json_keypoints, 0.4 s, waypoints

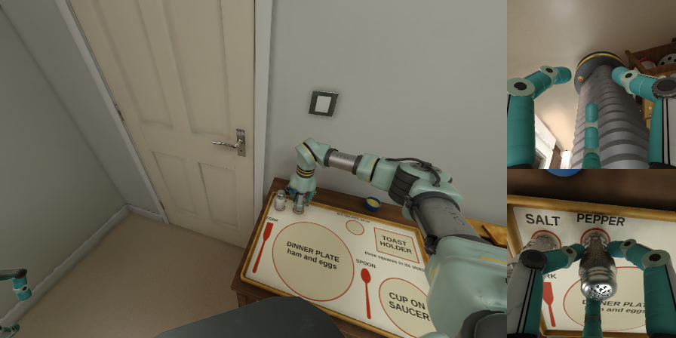R 551 -330 54, 0 0 -100, -86 -51 1, 32, tips 0 -17 145, 22 16 146, -23 16 146. L 338 412 189, 0 0 -100, 94 -35 0, 53, tips 0 35 146, 30 -18 147, -30 -17 146. Base. Head -15 40. Camera 108 -22 652, 74 -20 -65, -27 -96 0
{"right": {"points": [551.5, -329.3, 174.4, 573.4, -316.6, 54.3, 528.5, -343.1, 54.6], "thumb": [0.0, -17.1, 145.1], "index": [22.0, 16.1, 146.3], "middle": [-22.5, 16.4, 146.1]}, "left": {"points": [338.1, 412.0, 309.5, 372.7, 399.0, 189.5, 303.8, 424.7, 189.4], "thumb": [0.0, 35.1, 146.3], "index": [30.1, -17.6, 146.6], "middle": [-29.7, -17.0, 146.4]}, "base": [0.0, 0.0, 0.000], "head": [-0.270, 0.698]}

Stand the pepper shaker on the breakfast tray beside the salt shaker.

{"right": {"points": [551.2, -330.8, 173.1, 571.7, -319.0, 52.9, 529.5, -343.9, 53.3], "thumb": [0.0, -18.2, 145.1], "index": [23.1, 16.0, 146.3], "middle": [-23.6, 16.3, 146.1]}, "left": {"points": [338.1, 412.0, 309.4, 372.8, 398.9, 189.5, 303.8, 424.7, 189.4], "thumb": [0.0, 35.2, 146.3], "index": [30.4, -17.7, 146.6], "middle": [-30.0, -17.6, 146.3]}, "base": [0.0, 0.1, 0.000], "head": [-0.270, 0.696]}
